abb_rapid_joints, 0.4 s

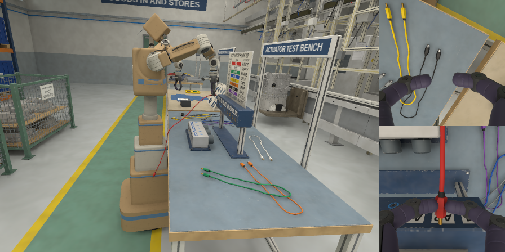R joints 117 10 -116 84 -71 23 84, 452 -152 286, 8 -3 -100, 20 98 -1, 7, tips 0 -12 131, 0 11 130. L joints -40 130 31 132 -59 11 87, 293 364 239, 0 0 -100, -31 95 0, 25, tips 0 21 130, 0 -21 130. Torso joints 595. Base. Camera -114 -1590 550, 25 91 -32, 97 -25 5
T_ROB_R: MoveAbsJ [116.7,9.8,-116.4,83.7,-71.2,23.3,84.1], vmax, fine, tool0;
T_ROB_R: g_MoveTo 7.0;
T_ROB_R: Set_thumb [0.0,-12.3,130.9];
T_ROB_R: Set_index [0.0,11.2,129.9];
T_ROB_L: MoveAbsJ [-40.3,129.9,31.4,131.7,-58.5,10.8,87.0], vmax, fine, tool0;
T_ROB_L: g_MoveTo 25.2;
T_ROB_L: Set_thumb [0.0,21.2,130.1];
T_ROB_L: Set_index [0.0,-20.6,130.2];
Set_torso [594.5];
Set_base [0.0,0.0,0.0];

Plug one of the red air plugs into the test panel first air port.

T_ROB_R: MoveAbsJ [116.7,10.2,-116.4,83.7,-71.1,23.3,83.9], vmax, fine, tool0;
T_ROB_R: g_MoveTo 0.0;
T_ROB_R: Set_thumb [0.0,0.5,122.8];
T_ROB_R: Set_index [0.0,-8.8,114.9];
T_ROB_L: MoveAbsJ [-40.5,130.4,31.6,131.6,-58.4,10.9,87.3], vmax, fine, tool0;
T_ROB_L: g_MoveTo 25.1;
T_ROB_L: Set_thumb [0.0,21.4,129.6];
T_ROB_L: Set_index [0.0,-20.8,130.3];
Set_base [1.6,25.6,2.1];
